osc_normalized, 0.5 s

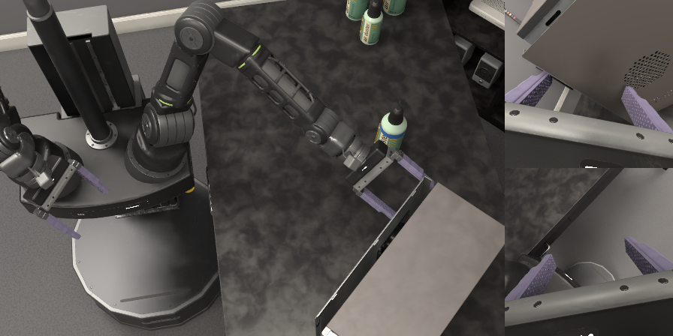R 278 1 284, 30 47 -83, 80 -59 -4, 110. L 367 721 273, 61 67 -42, 21 -65 -74, 110. Camera 922 337 1683, -44 3 -90, 15 99 -4

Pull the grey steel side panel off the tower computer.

[0.004, 0.001, -0.001, 0.000, 0.000, 0.001, -1.00, -0.149, -0.032, -0.006, 0.075, -0.086, -0.011, -1.00]
